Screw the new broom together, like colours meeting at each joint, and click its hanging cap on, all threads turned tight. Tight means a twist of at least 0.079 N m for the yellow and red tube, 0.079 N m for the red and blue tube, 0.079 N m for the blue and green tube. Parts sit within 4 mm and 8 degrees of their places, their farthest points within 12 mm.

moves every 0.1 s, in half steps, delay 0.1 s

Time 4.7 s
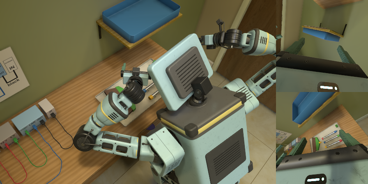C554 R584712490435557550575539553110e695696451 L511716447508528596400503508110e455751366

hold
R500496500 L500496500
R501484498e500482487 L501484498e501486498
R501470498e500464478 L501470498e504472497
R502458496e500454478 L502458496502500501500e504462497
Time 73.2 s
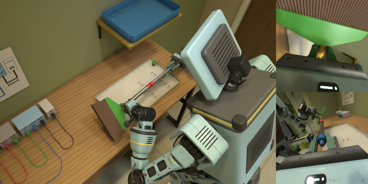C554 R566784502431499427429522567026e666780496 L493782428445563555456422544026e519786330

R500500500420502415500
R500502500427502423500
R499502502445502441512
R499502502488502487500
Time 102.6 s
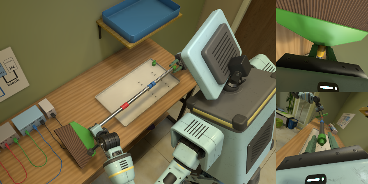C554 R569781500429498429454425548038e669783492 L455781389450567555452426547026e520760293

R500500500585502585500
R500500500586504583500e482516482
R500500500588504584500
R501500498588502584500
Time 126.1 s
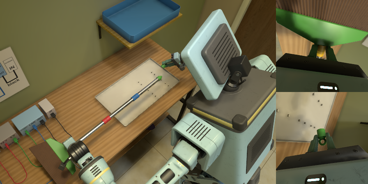C554 R560790517421560514440420500026e679771500 L432783367465584542440445558026e510744293

R503462401442506522500
R494470414454502515500
R488482440470500510500
R488490467484500505500
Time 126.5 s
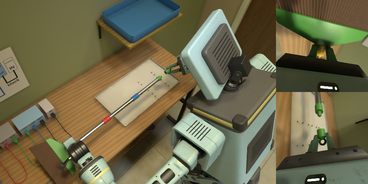C554 R561782495412546493455421541026e684776494 L432783367465584542440445558026e510743293

R492498485
hold
R500500500
hold
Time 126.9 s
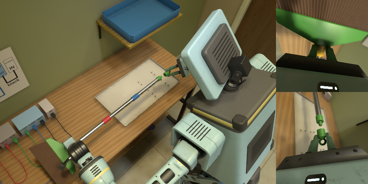C554 R560781492411545491456422544026e683777493 L432783367465584542440445558026e510743293

hold
R500500500
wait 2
R495502497
R487504496499500502500
R479506494
R474506489499498502500
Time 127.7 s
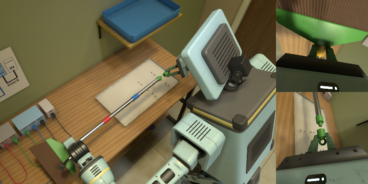C554 R558782491411544491457422545026e680779492 L432783367465584542440445558026e510743293

R478504487
R484500487
R487500487
R485500486
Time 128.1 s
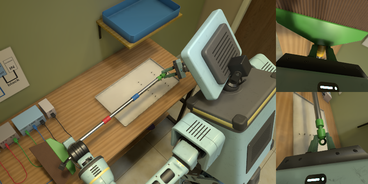C554 R553782488411544490457422544026e676782491 L432783367465584542440445558026e510743293

R483500485
R486498484
R488498483
R487498485
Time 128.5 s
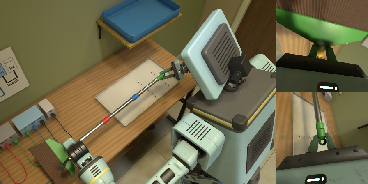C554 R551782486411545491456422544026e673784490 L431783366464584542440445558026e510743293

R489498486
hold
hold
R488498483
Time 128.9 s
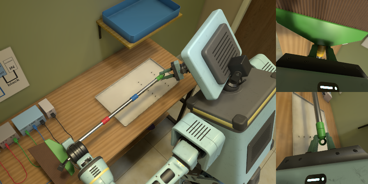C554 R551782486411545492457421544026e672784490 L431783365464584542440445558026e510743293

R487498482
R482498478
R479498474
R479498474
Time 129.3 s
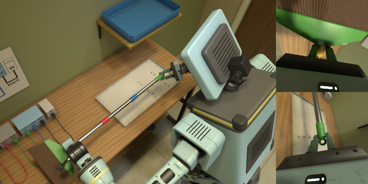C554 R550783486411545492456421544026e671784489 L431783365464584541440445558026e510743293

R480496472
R480496472
hold
hold
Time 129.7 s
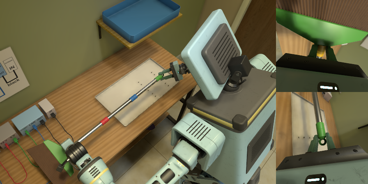C554 R549783485411545493456421544026e670785489 L430782364464584541440445558026e510743293

R484498474
hold
R488498479
R493498483
R500498491
R505498498
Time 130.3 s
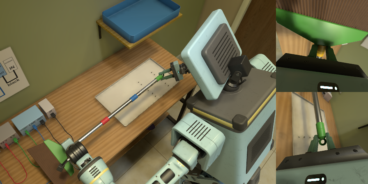C554 R550783486411545492456422544026e672784489 L431782365464584542440445558026e510743293

R506496501
R505498503496498503521
R504498502
R500498500499498502500
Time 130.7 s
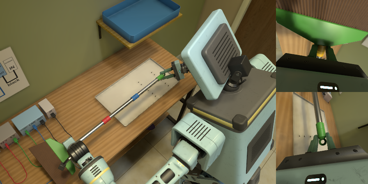C554 R552782487411544491456422545034e673783490 L432783367465584542440445558026e510743293

R500500500
R503500499
R506498501
R511494501
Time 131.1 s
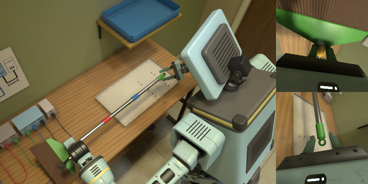C554 R552782487411544490457422544047e674783490 L432783367465584542440445558026e510743293

R528486503e530482513 L504498502
R549478509500500500505 L507500508
R576468522 L521502524500500496500
R591464532498500499504 L535504542499500493500
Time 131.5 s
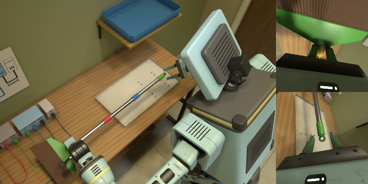C554 R559779488411544490457422544052e680780492 L433783368465584542440446558026e510744293

R589466538 L549508563497500492500
R572472536 L560514577496502489500
R543482526 L565516584495502488500
R521492513 L568516588496502487500
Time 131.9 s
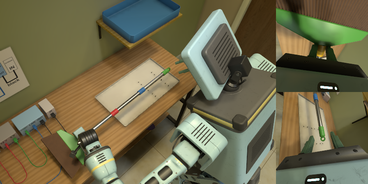C554 R577772496411544490456422545055e702761496 L446787384470588537437453561026e505745300

L567514590497500487500
R502500501 L567512590497502487500
L567512590496502489500
L567512590496502489500
